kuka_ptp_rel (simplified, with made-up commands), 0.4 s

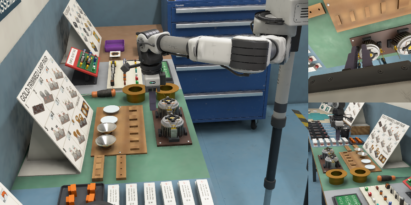R joints -64 104 90 123 77 83 125, 640 9 136, -1 0 -100, -6 -100 0, 12. Torso joints 590. Base. Camera 766 1242 741, -10 -90 -43, -99 12 -2

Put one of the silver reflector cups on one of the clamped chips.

PTP_REL {A1 12.82, A2 -3.29, A3 5.11, A4 -16.64, A5 2.66, A6 -0.16, A7 4.32}
GRIP(80.2)
